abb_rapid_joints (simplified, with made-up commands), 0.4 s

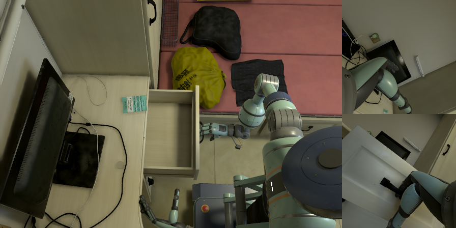R joints -5 59 -75 85 -89 -78 155, 306 -403 605, 75 -3 -66, 66 -5 75, 69, tips 17 -29 115, 20 53 124, 4 55 125, -11 55 120. L joints 18 13 -12 137 38 -52 94, 493 39 1136, 21 -96 17, -98 -20 5, 96, tips 15 12 123, 21 -106 124, 4 -106 125, -13 -107 122. Torso joints 364. Camera 444 273 2237, 2 -44 -90, -100 -3 0
T_ROB_R: MoveAbsJ [-5.1,59.1,-75.5,84.6,-89.2,-78.5,155.3], v10, fine, tool0;
T_ROB_R: g_MoveTo 68.7;
T_ROB_R: Set_thumb [16.9,-29.4,115.0];
T_ROB_R: Set_index [19.9,53.4,124.0];
T_ROB_R: Set_middle [4.3,55.2,125.1];
T_ROB_R: Set_ring [-11.2,54.5,120.2];
T_ROB_L: MoveAbsJ [18.1,12.6,-12.3,136.7,37.8,-51.8,94.2], v10, fine, tool0;
T_ROB_L: g_MoveTo 96.0;
T_ROB_L: Set_thumb [15.0,12.0,123.1];
T_ROB_L: Set_index [21.1,-105.6,124.2];
T_ROB_L: Set_middle [4.0,-106.2,125.3];
T_ROB_L: Set_ring [-12.6,-106.9,121.5];
Set_torso [364.1];

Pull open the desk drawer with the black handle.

T_ROB_R: MoveAbsJ [-8.2,59.4,-77.2,84.9,-90.4,-83.0,155.7], v100, fine, tool0;
T_ROB_R: g_MoveTo 67.2;
T_ROB_R: Set_thumb [16.9,-29.5,115.0];
T_ROB_R: Set_index [19.7,51.0,123.1];
T_ROB_R: Set_middle [4.3,54.9,125.1];
T_ROB_R: Set_ring [-11.2,49.3,118.9];
T_ROB_L: MoveAbsJ [18.1,12.5,-12.3,136.8,37.7,-51.9,94.3], v10, fine, tool0;
